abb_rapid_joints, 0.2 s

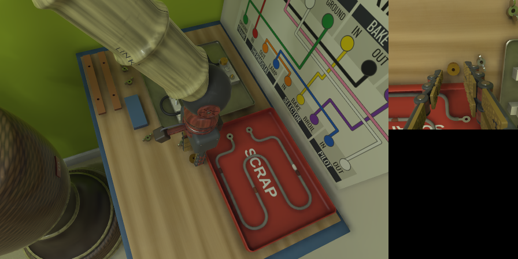R joints 11 17 35 91 0 36 -16, 577 -104 63, 1 0 -100, -8 100 0, 36. Torso joints 261. Camera 473 -305 651, 19 41 -89, 95 -30 7
MoveAbsJ [10.9,17.2,35.3,90.6,0.0,36.2,-15.7], vmax, fine, tool0;
g_MoveTo 36.0;
Set_torso [261.2];

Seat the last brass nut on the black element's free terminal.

MoveAbsJ [10.8,17.3,35.3,90.5,0.0,36.2,-15.6], vmax, fine, tool0;
